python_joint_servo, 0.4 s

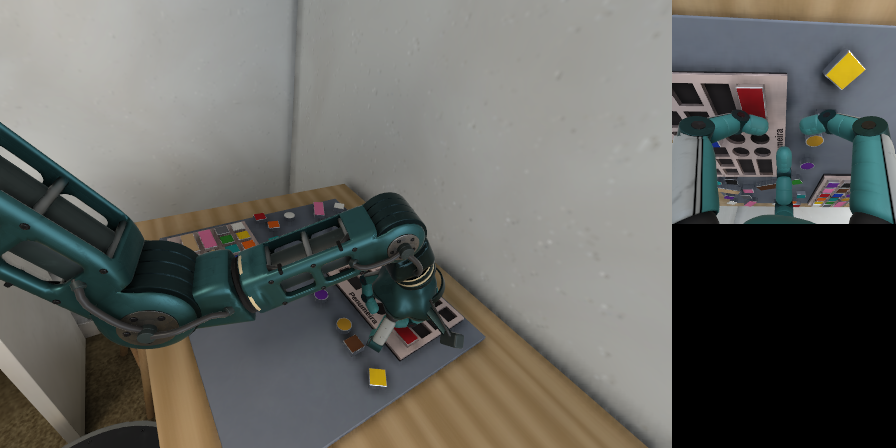R joints 15 27 85 2 -77 -166, 568 -98 36, -2 21 -98, -90 42 11, 37, tips 0 -28 137, 24 14 137, -21 12 136. Torso joints 654. Base. Camera 283 -324 476, 47 66 -58, 86 -50 12
arm.servo_j([0.264, 0.479, 1.484, 0.039, -1.352, -2.892])
arm.gripper.move(0.037)
arm.move_thumb(0.000, -0.028, 0.137)
arm.move_index(0.024, 0.014, 0.137)
arm.move_middle(-0.021, 0.012, 0.136)
torso.move(0.654)
base.move(0.000, 0.000, 0.000)

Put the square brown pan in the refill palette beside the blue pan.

arm.servo_j([0.270, 0.311, 1.735, 0.015, -1.427, -2.877])
arm.gripper.move(0.040)
arm.move_thumb(0.000, -0.029, 0.137)
arm.move_index(0.025, 0.014, 0.137)
arm.move_middle(-0.024, 0.014, 0.136)
